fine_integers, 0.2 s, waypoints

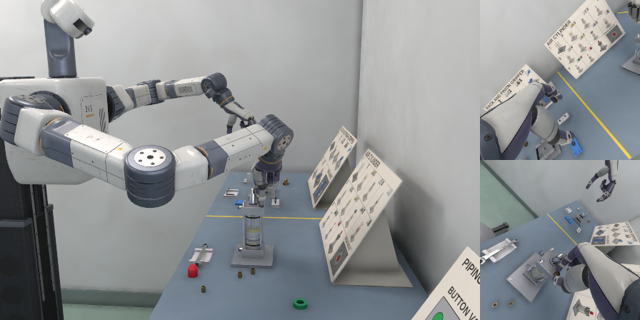R 581 -26 174, 0 0 -100, -20 98 0, 1, tips 15 36 125, 16 59 126, 6 44 74, -10 41 66, -21 39 60. L 499 370 273, 0 0 -100, -98 17 0, 72, tips 15 -4 124, 23 -90 126, 6 -90 125, -10 -40 66, -21 -39 59. Base. Camera 629 -1146 517, -9 98 -20, 100 9 -1
58145,-2558,17431,3095,-31245,-22,97,1511,3554,12479,1558,5935,12569,623,4367,7410,-974,4060,6626,-2128,3890,5974,49947,36995,27300,-20183,24042,-18,7175,1489,-354,12440,2333,-9025,12563,585,-9033,12544,-956,-3971,6632,-2097,-3857,5921,0,0,0

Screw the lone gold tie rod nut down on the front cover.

58136,-2470,17415,1182,-31376,-24,70,1611,4554,12179,1758,5035,12269,623,4367,7110,-974,4060,6326,-2028,3890,5674,49958,37031,27246,-20188,24044,-26,7164,1497,-291,12442,2423,-9084,12560,579,-9104,12542,-959,-3976,6648,-2091,-3897,5844,-3,26,-2
